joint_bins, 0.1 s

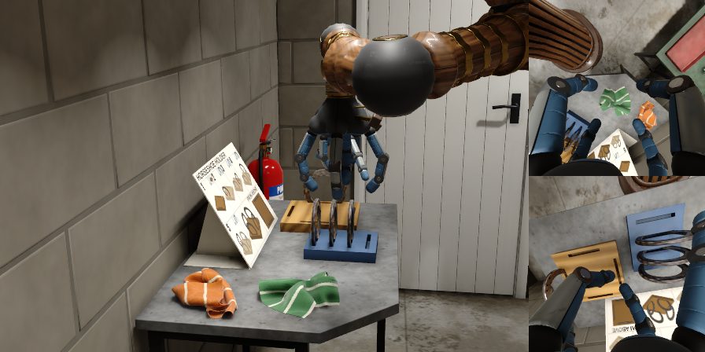R joints 80 76 -103 122 70 -86 10, 524 -406 204, 0 -1 -100, 83 55 0, 18, tips 0 -18 179, 146 0 158, 1 19 178, -146 0 158. L joints 56 84 -92 137 85 -95 -12, 470 190 331, -2 2 -100, 5 100 2, 100, tips 0 60 179, 59 0 179, 0 -60 179, -59 0 179. Torso joints 489. Base. Camera 364 1432 682, 20 -94 -26, -98 -20 -3

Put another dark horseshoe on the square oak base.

124 122 128 136 122 122 160 23 128 128 128 128 128 128 128 128 128 128 128 128 128 128 128 128 128 128 128 131 128 128 128 128 128 128 128 128 128 128 128 128 128 128 128 128
